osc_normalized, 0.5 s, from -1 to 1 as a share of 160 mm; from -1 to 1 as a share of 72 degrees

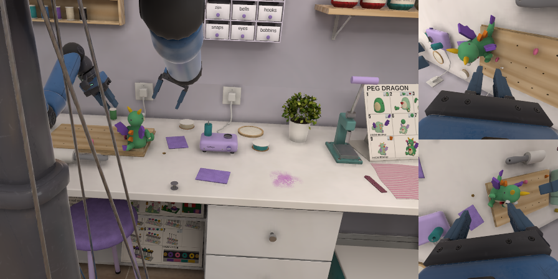R 639 17 205, -25 33 -91, -14 92 37, 82. L 589 219 178, 27 -41 -87, -10 89 -45, 26. Base. Camera -530 -437 626, 88 21 -42, 25 -97 4

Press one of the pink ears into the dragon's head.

[-0.191, 0.515, -0.075, -0.127, -0.201, 0.375, -0.75, -0.193, 0.346, -0.470, 0.270, 0.099, 0.052, 0.44, 0.000, 0.000, 0.000]
